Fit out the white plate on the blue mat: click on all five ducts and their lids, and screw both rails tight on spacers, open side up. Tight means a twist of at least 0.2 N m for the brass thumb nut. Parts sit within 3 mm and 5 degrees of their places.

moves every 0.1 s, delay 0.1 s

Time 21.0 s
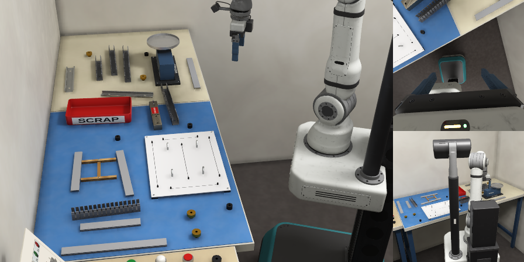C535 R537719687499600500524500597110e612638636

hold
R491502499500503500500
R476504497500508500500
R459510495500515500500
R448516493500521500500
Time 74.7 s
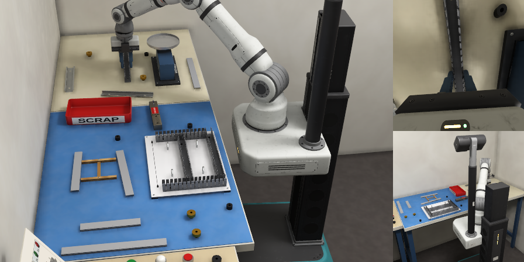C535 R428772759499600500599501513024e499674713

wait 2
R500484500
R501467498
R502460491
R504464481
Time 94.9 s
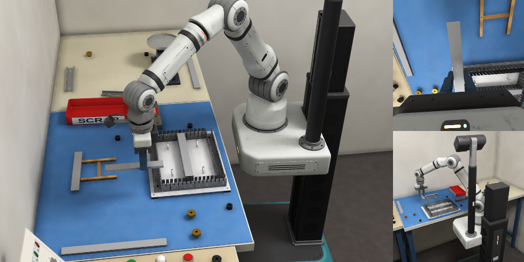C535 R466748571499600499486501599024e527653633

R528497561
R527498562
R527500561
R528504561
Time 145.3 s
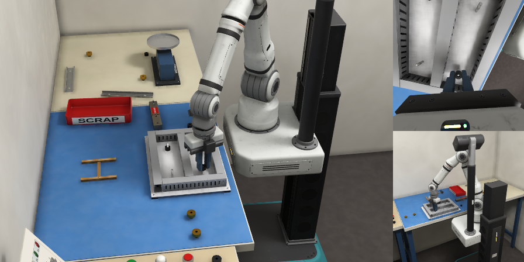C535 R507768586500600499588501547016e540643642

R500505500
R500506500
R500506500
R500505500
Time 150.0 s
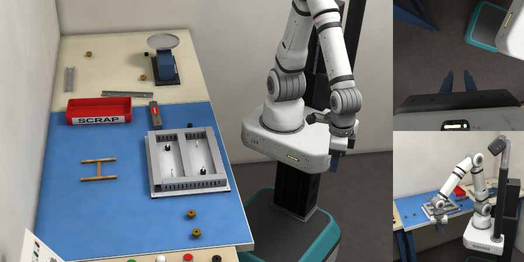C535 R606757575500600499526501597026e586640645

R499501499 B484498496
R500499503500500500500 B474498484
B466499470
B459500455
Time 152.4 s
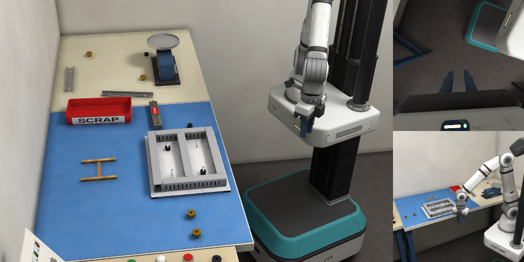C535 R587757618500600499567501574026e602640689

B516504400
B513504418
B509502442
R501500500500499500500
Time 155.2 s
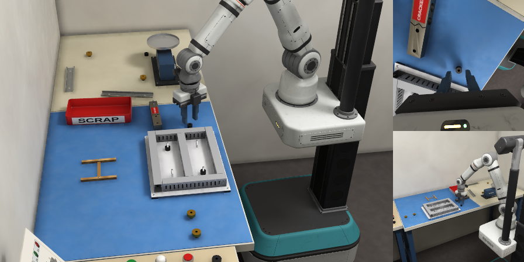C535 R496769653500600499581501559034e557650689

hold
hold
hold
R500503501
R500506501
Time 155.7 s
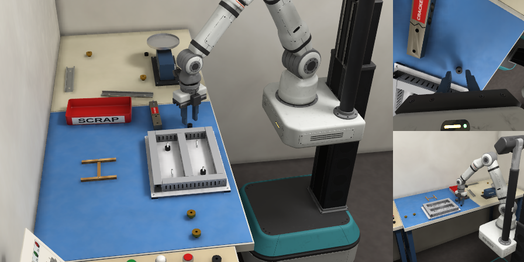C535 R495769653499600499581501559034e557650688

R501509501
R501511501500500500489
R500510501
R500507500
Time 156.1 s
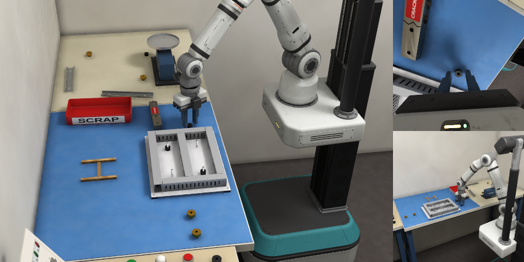C535 R496773654500600499581501559034e555651688

R500503500
hold
hold
R500500500500500500477
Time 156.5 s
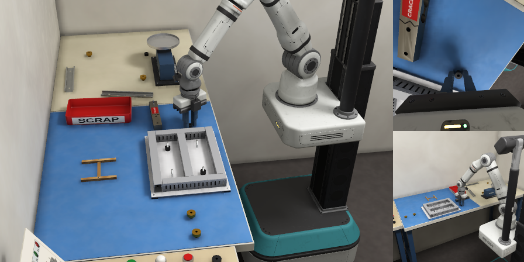C535 R496775654500600499581501559023e554652687

hold
hold
hold
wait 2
R500485500
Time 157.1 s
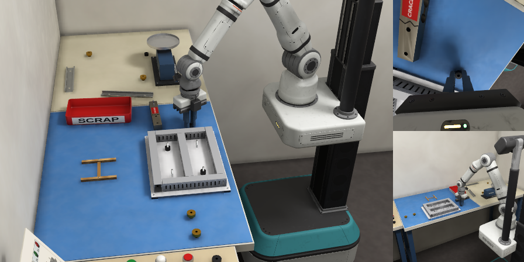C535 R496775654500600499581501559016e554652687

R500470499
R501466496
R502471489501501500500
R505478471501502500500
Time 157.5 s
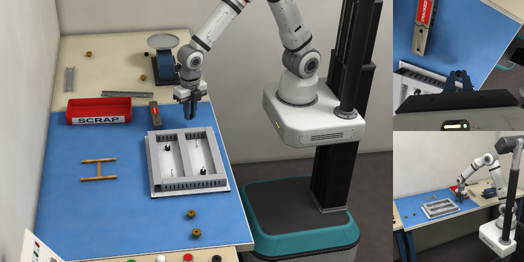C535 R496764652499600499581501559016e559649690

R509483453500502500500
R511491443500502500500
R510498443500503500500
R509506454499503500500
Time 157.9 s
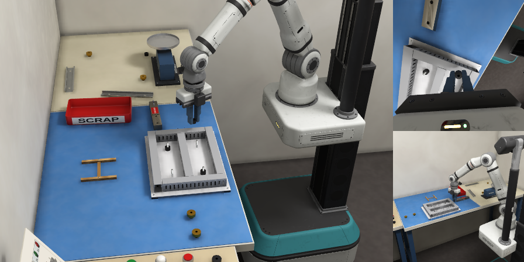C535 R500757632499600500583501556016e562649683

R506511468
R503513484
R501512495
R500508500
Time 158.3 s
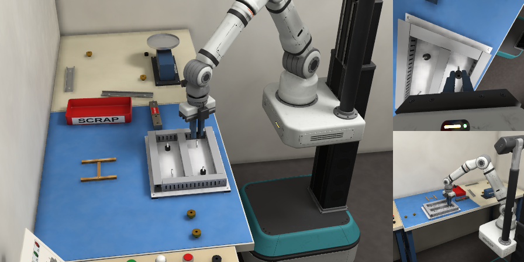C535 R502762620499600499584501554016e560653675

R500504501
R500502501
hold
R500501500
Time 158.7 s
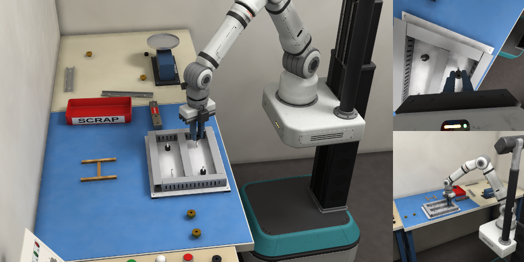C535 R502764621499600499584501554016e559654674

hold
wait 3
R500501500
R500502500
R500504500
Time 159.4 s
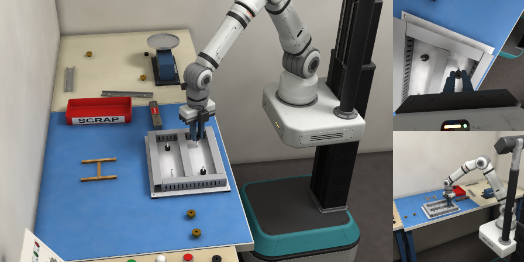C535 R502764621499600499584501554016e559654674

R500505500
R500505500
R500505500
R500505500
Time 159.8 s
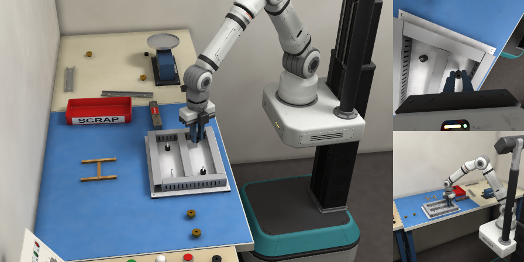C535 R502766621499600499584501554016e558655674

R500505500
R500505500
R500505500
R500506500
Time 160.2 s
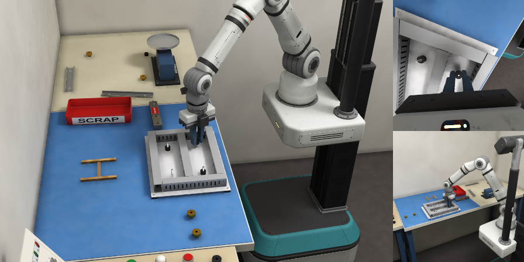C535 R502769621499600499584501554016e557656673

R500506500
R500507500
R500500500
hold
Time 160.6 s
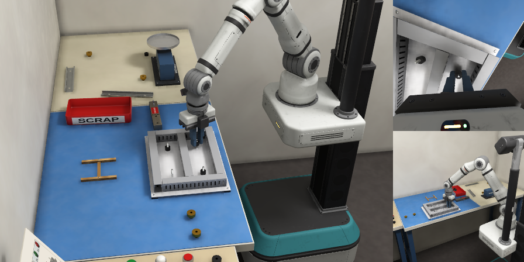C535 R502769621499600499584501554016e557656672

hold
hold
hold
hold
R501493500
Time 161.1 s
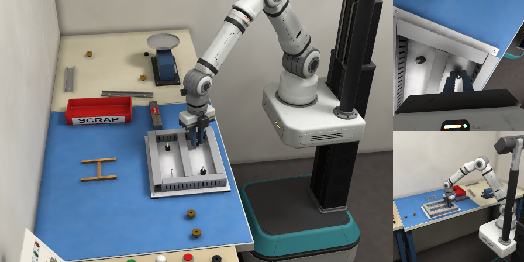C535 R502770621499600499584501554016e557656672

R500487500
R500485500
R500486500
R500491500
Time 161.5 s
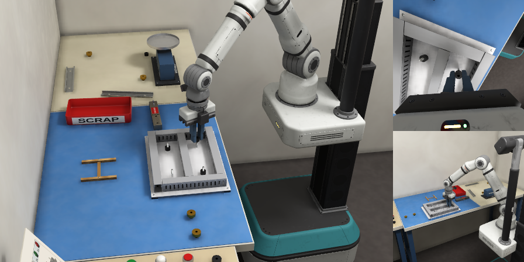C535 R502764620499600499584501554016e559654674

hold
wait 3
R500501500
R500504500
R500505501
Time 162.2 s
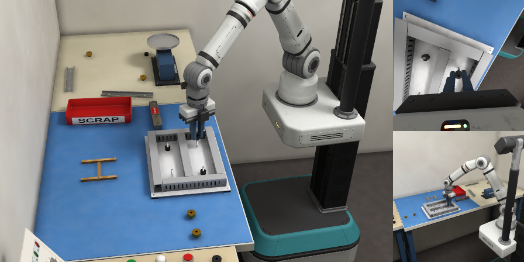C535 R502763621499600499584501554016e559654674

R501506501500500499500
R501505500
R500505500
R500505500
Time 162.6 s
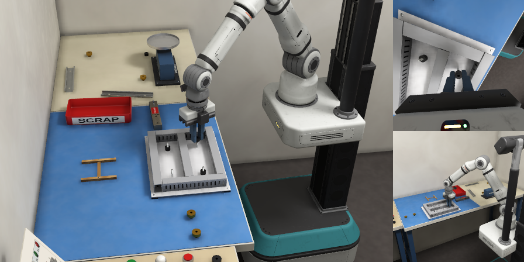C535 R502766621500600499584500554016e558655674

R500505500
R500505500
R500506500
R500506500
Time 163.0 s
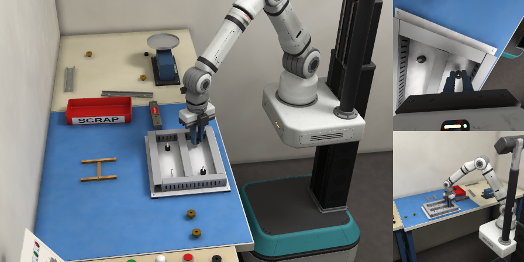C535 R502768621500600499584500554016e557656673

R500505500
R500505500
R500505500
R500505500
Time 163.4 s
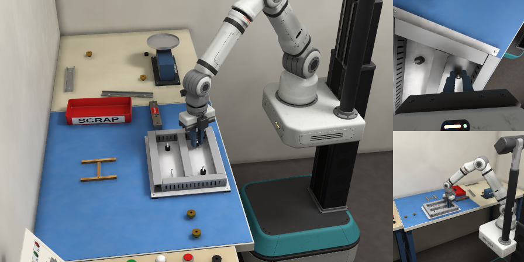C535 R502771621500600499584500554016e556656672

R500504500
R501503500
hold
hold
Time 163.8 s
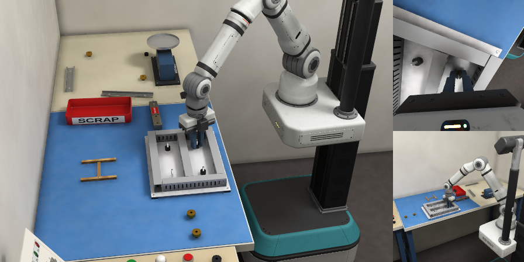C535 R502772621500600499584500554016e555657672

hold
R500500501500500500510
hold
hold
hold
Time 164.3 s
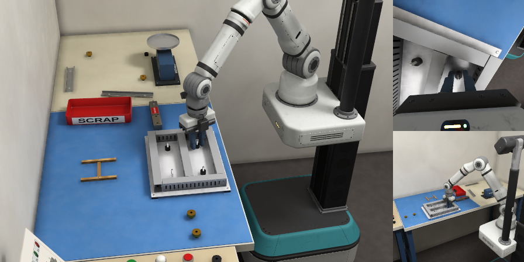C535 R502773621500600499584501554026e556657672

hold
hold
R500481500
R499461500500499500500
R499443502500494500500
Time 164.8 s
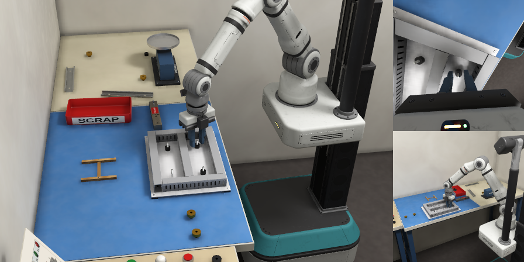C535 R502767621500600499584500554026e556656673

R498436505500489500508
R496434513499485500500
R494435521499482499500
R490439529499480499500
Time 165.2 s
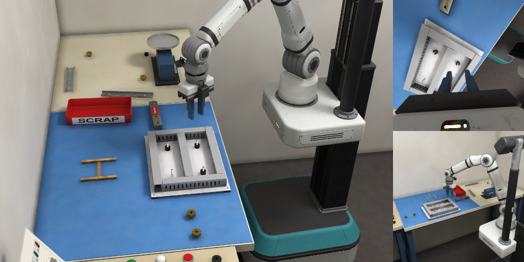C535 R501740625500600498573501569034e565649682

R487444536499479500500
R486450544499478500500
R485455549499477500500
R483461553499475500500
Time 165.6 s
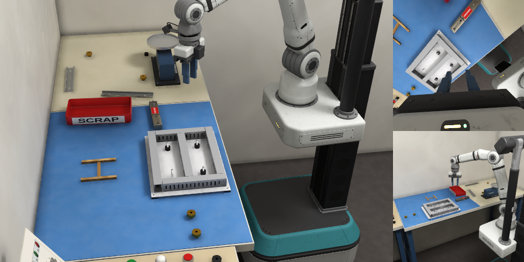C535 R495717641501600496547503588034e571644693

R482466557499474500500
R481472560499474500500
R480477561499473501500
R479482563500472501500
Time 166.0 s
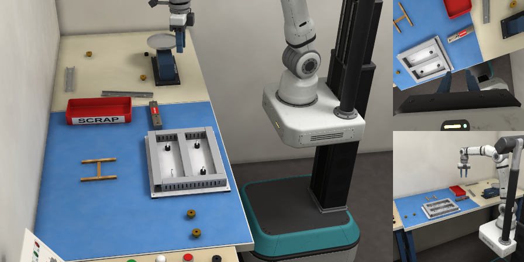C535 R487703666502600494511506599034e573642701

R479486565500472501500
R478491565499471501500
R478495565499471501500
R479499566499471501500
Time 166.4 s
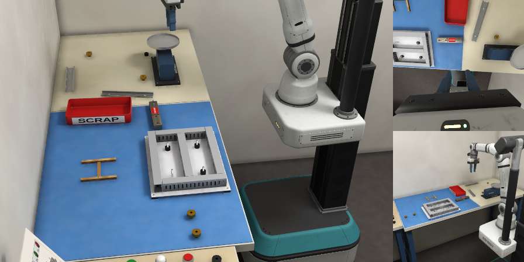C535 R478697693502600493469507595034e570642708

R479502566499471501500
R478507566499471502500
R478510566498471502500
R478514565498471502500
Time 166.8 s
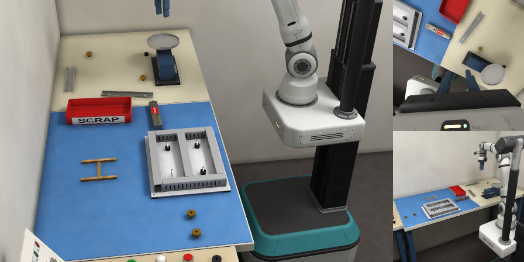C535 R469698721503600492432508573034e561645715

R478518564499471502500
R479523563499472502500
R480527562499473502500
R481532560498474502500
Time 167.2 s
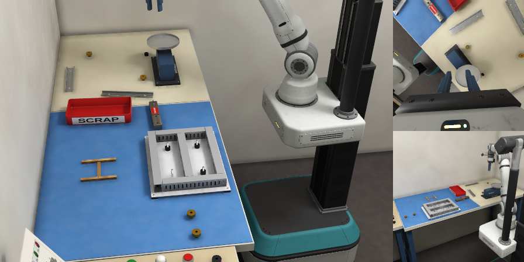C535 R460706748504599491408507539034e548653726

R481536557498474502500
R482541553499475502500
R484546549499476502500
R486552544498477502500
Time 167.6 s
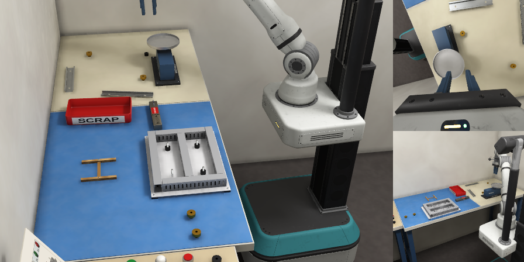C535 R452724775505599490400505497034e533669743

R487557539498478502500
R489561531498479503500
R493563522498481503500
R496561514499484502500
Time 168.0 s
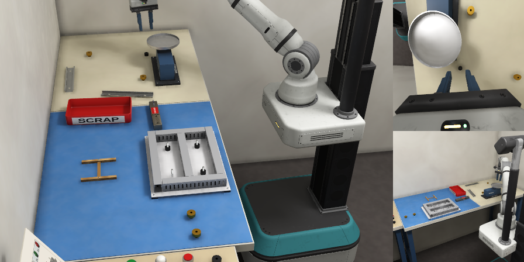C535 R447749789505599487406501467034e525683752

R498555508499487501500
R499540503500492501500
R500524501
R500510500
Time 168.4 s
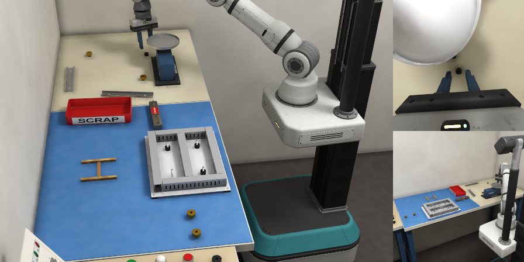C535 R446767791506599488411500455034e523689755

R500503500
hold
hold
hold
